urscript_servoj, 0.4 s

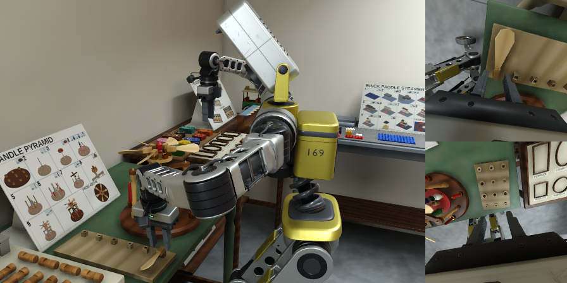R joints 130 67 -102 125 -62 102 70, 312 -257 292, 0 0 -100, -18 -98 0, 44. L joints 86 76 -103 126 -93 71 -52, 324 267 62, -4 -17 -98, 98 -19 -1, 33. Torso joints 354. Base. Camera -2 1178 642, 19 -94 -29, -98 -21 2
servoj([2.2766, 1.1711, -1.7743, 2.1829, -1.0869, 1.7791, 1.2205]) # right
rq_move(153) # right
servoj([1.4958, 1.3287, -1.7945, 2.1908, -1.6150, 1.2349, -0.9116]) # left
rq_move(179) # left
set_torso([0.354])
set_base([0.000, 0.000, 0.0000])

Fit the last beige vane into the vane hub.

servoj([1.4573, 1.3183, -1.8128, 2.1794, -1.6647, 1.1856, -0.9058]) # left
